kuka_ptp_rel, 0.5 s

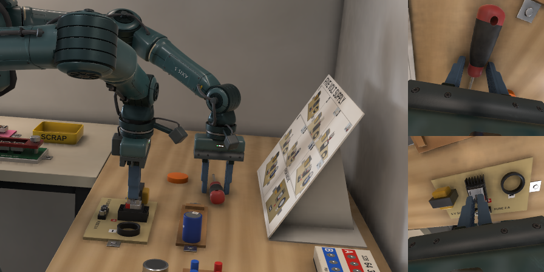R joints 102 25 -116 107 -85 62 -96, 407 -57 885, 0 10 -99, -9 -99 -10, 8. L joints 92 13 -122 54 -68 66 125, 589 130 832, -1 0 -100, -100 3 1, 40. Torso joints 382. Base. Camera 425 -1329 1346, 8 96 -26, 99 -7 7

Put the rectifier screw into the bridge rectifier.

R: PTP_REL {A1 -0.30, A2 -0.09, A3 -0.14, A4 -0.27, A5 -0.25, A6 -0.19, A7 -0.09}
R: GRIP(5.0)
L: PTP_REL {A1 -0.04, A2 -0.05, A3 0.02, A4 -0.13, A5 0.00, A6 0.00, A7 -0.07}
L: GRIP(39.7)
